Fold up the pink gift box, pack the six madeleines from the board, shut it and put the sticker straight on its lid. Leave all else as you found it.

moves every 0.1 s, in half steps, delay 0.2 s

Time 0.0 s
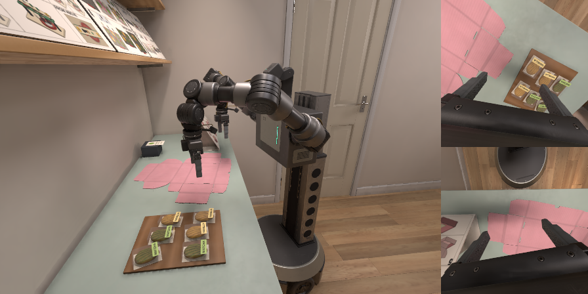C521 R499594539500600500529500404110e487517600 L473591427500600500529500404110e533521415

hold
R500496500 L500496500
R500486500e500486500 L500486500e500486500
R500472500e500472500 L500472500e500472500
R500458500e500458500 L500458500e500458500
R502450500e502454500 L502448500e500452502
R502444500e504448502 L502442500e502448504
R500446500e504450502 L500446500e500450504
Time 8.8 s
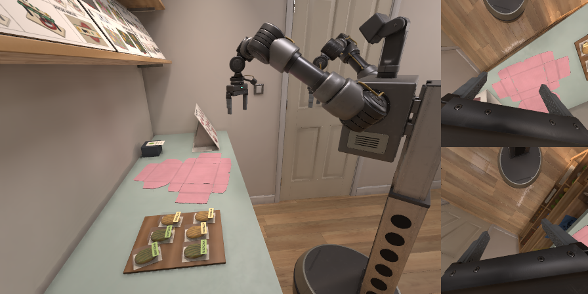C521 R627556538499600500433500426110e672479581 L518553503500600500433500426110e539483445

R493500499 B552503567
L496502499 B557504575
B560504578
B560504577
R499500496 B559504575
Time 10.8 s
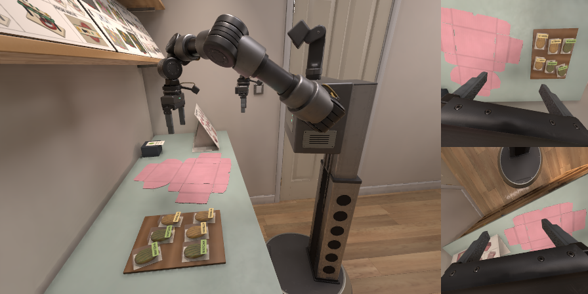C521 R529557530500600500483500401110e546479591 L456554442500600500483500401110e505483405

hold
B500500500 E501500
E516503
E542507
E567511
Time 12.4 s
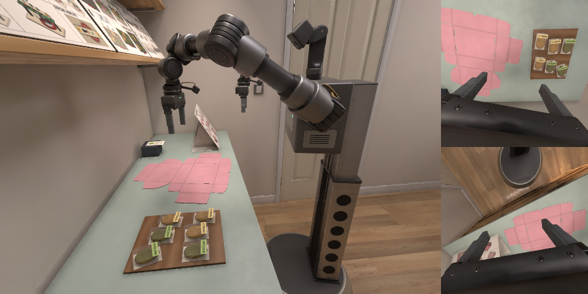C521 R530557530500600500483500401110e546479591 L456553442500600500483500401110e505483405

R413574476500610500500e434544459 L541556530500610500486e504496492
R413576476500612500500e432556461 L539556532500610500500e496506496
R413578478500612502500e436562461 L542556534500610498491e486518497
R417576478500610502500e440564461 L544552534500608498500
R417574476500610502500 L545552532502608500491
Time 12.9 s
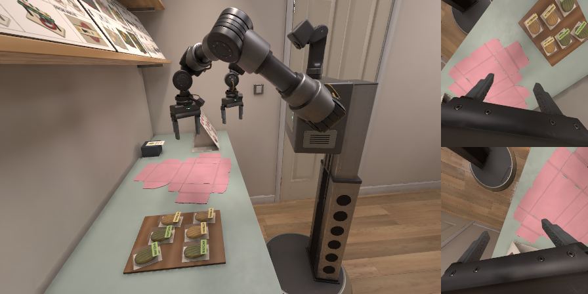C521 R511573525501600500416501446110e534485580 L465565449500600499416499446083e507481404

R417574476500610502500 L545554530502608500500
R415574476500610502500 L543554530500608500491
R413576476500612502500 L541554532500610500500
R415576478500610502500e463560442 L542552534500608500492e483522523
R415576478500610502500e467560435 L544552534500608500500
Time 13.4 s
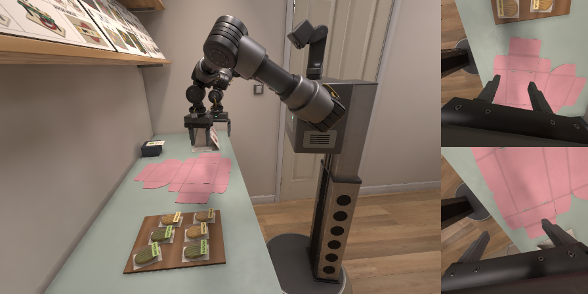C521 R491591520501600500407501536110e520502570 L476579457500600500407500536056e504484406

R415574474500610502500e469570431 L543552532500608500491
R417574476500610502500 L541554530500608500500
R421578477500606502500 L543554532500610500491
R441580485500576502500 L543554532500608500500
R466582489500544502500 L543552532500608498491
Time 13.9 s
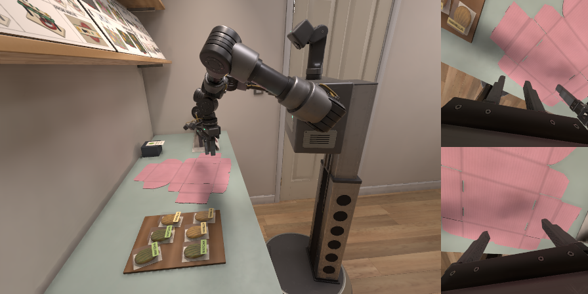C521 R470609514501600500474500596110e512520554 L487592465500600500473500596039e501489414

R486580495500520502500 L543554532500610498500
R496572498 L543552532502608500491e484540539
R500552500 L543554532502608500500
R500534500 L543554532500610500494
R500518500 L541552532500608500500
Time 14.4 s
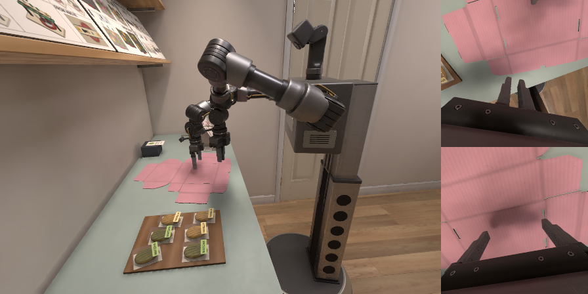C521 R462629512501600500512500599110e509537543 L497606473500600500562500579012e498496425

R500514500 L541554532500606500495
R500510500 L533562525500584500500
R500512500 L525572517500560500500e483570531
R500516500 L512574507502532500500e479584513
R500522500 L504568504e476588493
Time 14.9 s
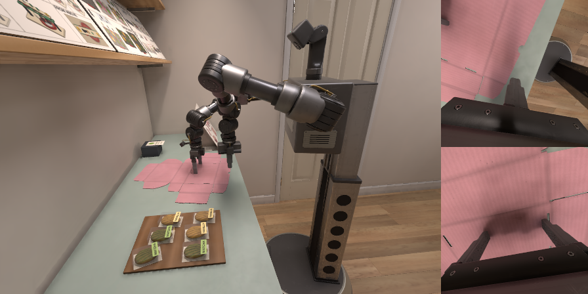C521 R462635512500600500512500599110e509541542 L507620481500600500600500502000e496506439

L498544500e486558493
Le494528494
R500522500
L496500500
hold
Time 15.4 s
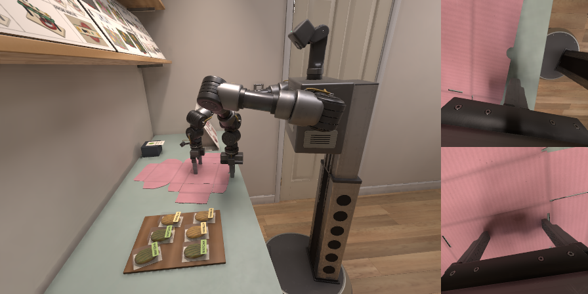C521 R462635512500600500512500599109e509542542 L509633482500600500599500488000e492522439

hold
hold
L492502500
hold
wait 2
L492510502
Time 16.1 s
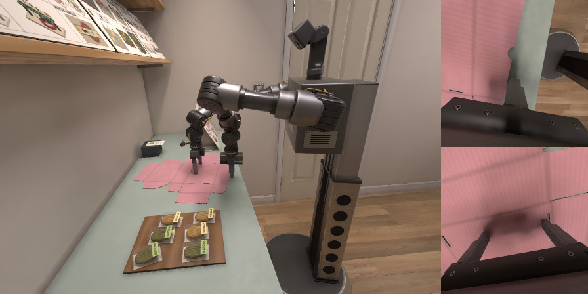C521 R462635512500600500512500599109e509542542 L509633482500600500599500488000e492522439

L490520504498500498500
L488520503
L488514503
L486506503
L482506503
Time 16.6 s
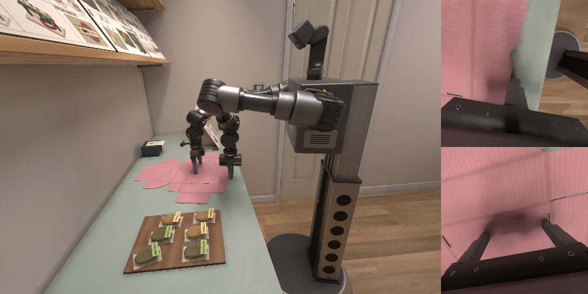C521 R462635512500600500512500599109e509542542 L508635482501600500599499488000e491524440

hold
L484504501500498502500
L484500501
L484492501
L484484503
